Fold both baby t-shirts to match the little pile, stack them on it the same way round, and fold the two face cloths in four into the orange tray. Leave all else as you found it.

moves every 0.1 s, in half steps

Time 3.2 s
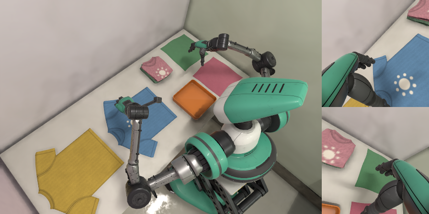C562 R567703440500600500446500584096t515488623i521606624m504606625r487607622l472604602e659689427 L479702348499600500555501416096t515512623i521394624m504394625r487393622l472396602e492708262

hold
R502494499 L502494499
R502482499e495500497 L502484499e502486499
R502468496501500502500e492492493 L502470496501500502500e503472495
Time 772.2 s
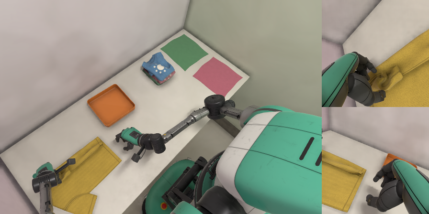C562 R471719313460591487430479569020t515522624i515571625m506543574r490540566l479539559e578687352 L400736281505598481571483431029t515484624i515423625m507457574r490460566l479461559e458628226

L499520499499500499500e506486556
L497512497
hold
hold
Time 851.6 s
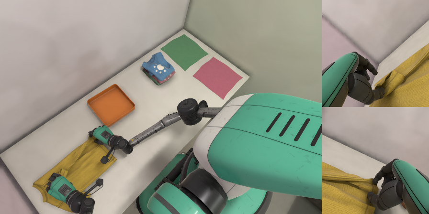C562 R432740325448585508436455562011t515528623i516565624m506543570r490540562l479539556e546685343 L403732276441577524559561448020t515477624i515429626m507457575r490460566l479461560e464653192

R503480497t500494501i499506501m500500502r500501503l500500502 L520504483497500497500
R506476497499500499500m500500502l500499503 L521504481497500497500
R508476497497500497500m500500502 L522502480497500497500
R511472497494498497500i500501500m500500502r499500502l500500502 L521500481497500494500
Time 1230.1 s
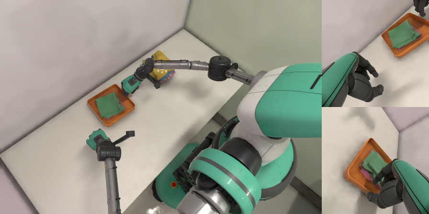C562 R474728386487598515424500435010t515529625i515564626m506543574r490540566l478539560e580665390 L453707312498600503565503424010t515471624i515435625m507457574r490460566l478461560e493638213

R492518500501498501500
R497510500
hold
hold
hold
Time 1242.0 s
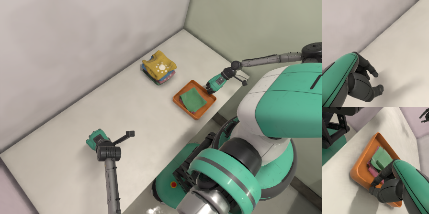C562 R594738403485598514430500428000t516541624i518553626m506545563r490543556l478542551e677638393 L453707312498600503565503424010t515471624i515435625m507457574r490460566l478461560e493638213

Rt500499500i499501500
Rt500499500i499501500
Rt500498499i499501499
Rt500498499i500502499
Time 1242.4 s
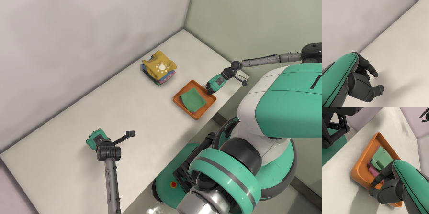C562 R594739403485598514430500428000t516539624i516556626m506545563r490543556l478542551e677639393 L453707312498600503565503424010t515471624i515435625m507457574r490460566l478461560e493638213

Rt500491500i499509499m500499504r500498504l500499503
Rt500490500i499511499r500499503
Rt500492501i499508500m500499508r500498507l501498506
Ri499503500l500499503
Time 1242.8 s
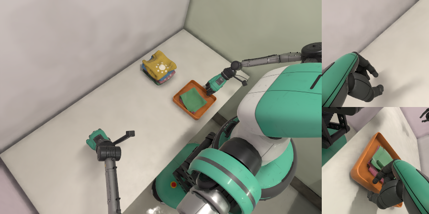C562 R594739403485598514430500428010t515530624i515566625m506543569r490541561l478540555e677639393 L453707312498600503565503424010t515471624i515435625m507457574r490460566l478461560e493638213

Rr500500504
Ri500499500m500500502r500500502l501499503
Rm500500502r500500502l501499503
Rm500500502
Rm500500502r500500502l500500502
Rr500499501l500500501
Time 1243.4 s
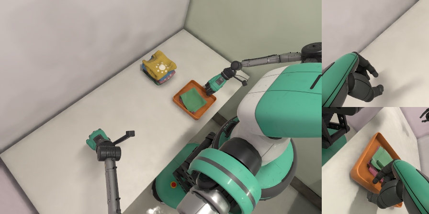C562 R594739403485598514430500428011t515529625i515566625m506543573r490541566l479539559e677639393 L453707312498600503565503424010t515471624i515435625m507457574r490460566l478461560e493638213

R500496500
R500490500m500501501
R500484500
R500480500499500499500
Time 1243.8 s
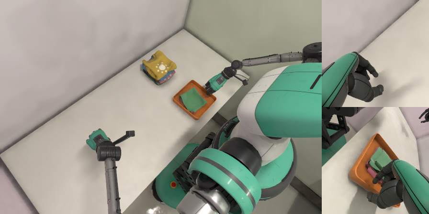C562 R594737403485598514430500428011t515529625i515565625m507544574r490540566l479539560e678638392 L453707312498600503565503424010t515471624i515435625m507457574r490460566l478461560e493638213

R501474499
R499470499499500499500
R499470499499500499500
R501472499
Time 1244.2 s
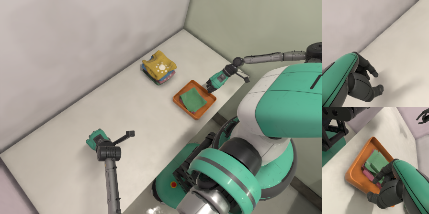C562 R594731403486598514430500428011t515529625i515565625m507544574r490540566l479539560e679636391 L453707312498600503565503424010t515471624i515435625m507457574r490460566l478461560e493638213

R501476499e511496489
R501482499
R499488501
R500496500499500499500
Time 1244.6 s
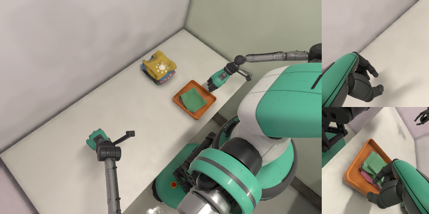C562 R594728403486598514430500428011t515529625i515565625m507544574r490540566l479539560e681635389 L453707312498600503565503424010t515471624i515435625m507457574r490460566l478461560e493638213

hold
hold
R501494504500504500500t500496500i500503501 Lt500503500i500497500
R502488507499510499500t500491500i500509501 Lt500509500i500491500
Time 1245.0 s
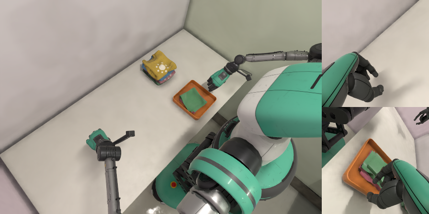C562 R595727403487598513429500430013t515527625i515567626m507544574r490540566l479539560e681635389 L453707312498600503565503424012t515472624i515434625m507457574r490460566l478461560e493638213

R502482513497514500500t500486500i500514500 L501498499t500514500i500486500
R502478518497518500500t500483500i500517500 Lt500517500i500483500
R502476524497520500500t500482500i500517500 Lt500518500i500483500
R502474524497522497500t500481500i500518500 L501500499t500519500i500482500
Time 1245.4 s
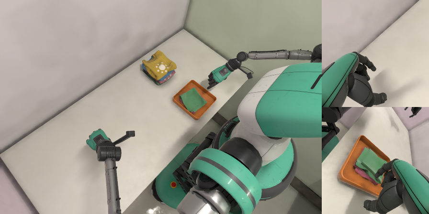C562 R595723407490599513421499439043t515508625i515587626m507544574r490540566l479539560e682633387 L453707312498600503565503424042t515492625i515414626m507457574r490460566l478461560e493638213

R502474524497524497500t500483500i500517499 L501498499t500515501i500484500
R502474524496524499500t500484498i500516497 L501498499t500517498i500484498
R500476523497524500500t500489498 L501498499
R500478523497524500500i500505499 L501498499t500507498
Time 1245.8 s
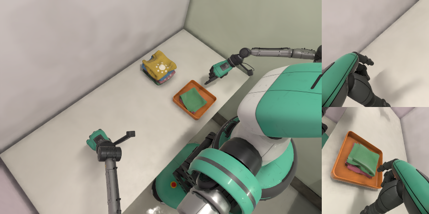C562 R595718412493599512411500454071t515489623i515605623m507544574r490540566l479539560e684632385 L453706312498600503565503424069t515510623i515396624m507457574r490460566l478461560e494637213

R500478523496524499500 L501498499
R502480524496524499500 L501498499
R499482524497524497500 L501498499
R499484521499522499500 L501498499
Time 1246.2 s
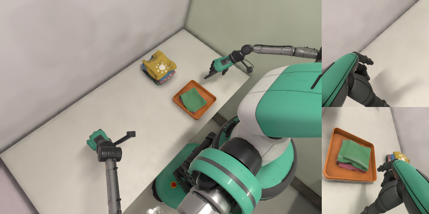C562 R595714417497599510405500470073t515487623i515606624m507544574r490540566l479539560e684630384 L453706311498600503565503424071t515512623i515395624m507457574r490460566l478461560e494636213

R498482523497522500500 L501498499
R498484523496524501500 L501498499
R499486521496524501500 L501498499
R499486521497524503500
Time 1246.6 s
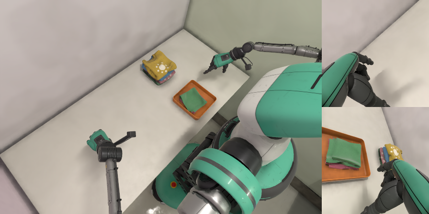C562 R594711421498600508401499486073t515487623i515606624m507544574r490540566l479539560e685629384 L454706311498600503565503424071t515512623i515395624m507457574r490460566l478461560e494636213

R500484523499524501500 L501498499
R499486521497524500500
R496486521496522501500 L501496499
R496488521497522503500
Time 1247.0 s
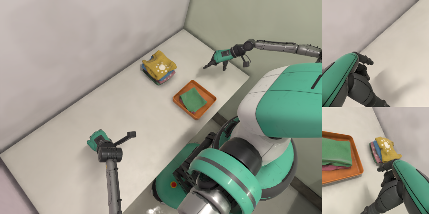C562 R594708425498600506400498502073t515487623i515606624m507544574r490540566l479539560e685628383 L454705311498600503565503424071t515512623i515395624m507457574r490460566l478461560e494635212

R498488523497524503500
R496488521497524503500 L501498499
R496488521497524503500 L501496499
R496490521496524501500 L501496499
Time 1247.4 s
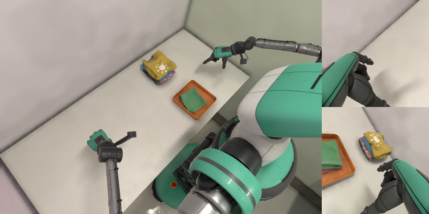C562 R593706430497600504402497520073t515487623i515606624m507544574r490540566l479539560e684628383 L454705311498600503565503424071t515512623i515395624m507457574r490460566l478461560e494635212

R496492521496524501500
R495492520499522501500e496506504 L501498499
R495494517499520501500 L501498499
R496494516499520501500
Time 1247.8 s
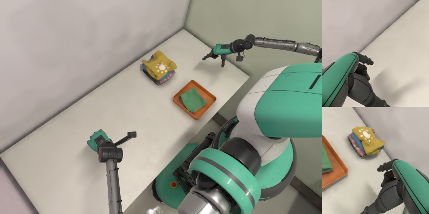C562 R592705434497600502406497535073t515487623i515606624m507544574r490540566l479539560e684628384 L454705311498600503565503424071t515512623i515395624m507457574r490460566l478461560e495635212

R497494514499516501500 L500496500
R497496509499512501500
R499498504
R499500501
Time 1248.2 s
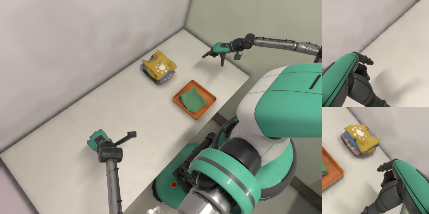C562 R591704435497600502409496542073t515487623i515606624m507544574r490540566l479539560e683628385 L454704311498600503565504424071t515512623i515395624m507457574r490460566l478461560e495634212

hold
hold
hold
hold
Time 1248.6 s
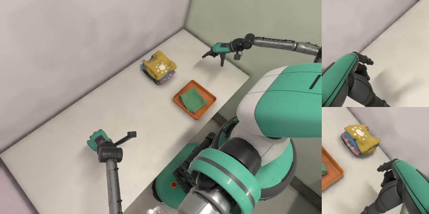C562 R591704435497600502409496541073t515487623i515606624m507544574r490540566l479539560e683628385 L454704311498600503565503424071t515512623i515395624m507457574r490460566l478461560e495634212

hold
hold
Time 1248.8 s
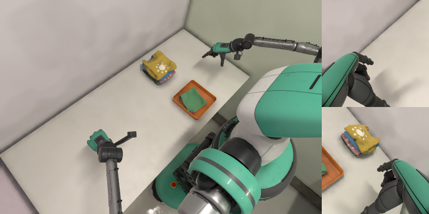C562 R591704435497600502409496541073t515487623i515606624m507544574r490540566l479539560e683628385 L454704311498600503565503424071t515512623i515395624m507457574r490460566l478461560e495634212

hold
hold
hold
hold
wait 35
done
